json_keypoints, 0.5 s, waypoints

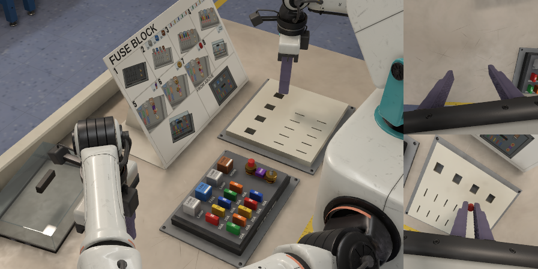R 463 -329 76, 1 -1 -100, 49 -87 1, 14. L 391 334 146, 0 -1 -100, 32 -95 0, 80. Base. Camera -100 726 953, 46 -59 -66, -79 -62 0
{"right": {"points": [462.6, -328.1, 195.5, 455.2, -314.3, 75.4, 471.6, -343.5, 75.7]}, "left": {"points": [391.6, 334.8, 266.2, 407.2, 286.6, 146.5, 375.4, 381.7, 146.0]}, "base": [0.0, 0.0, 0.000]}

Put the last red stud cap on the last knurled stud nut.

{"right": {"points": [374.3, -151.2, 194.9, 369.3, -142.2, 74.9, 379.3, -160.0, 74.9]}, "left": {"points": [391.6, 334.8, 266.2, 407.3, 286.7, 146.4, 375.5, 381.7, 146.0]}}
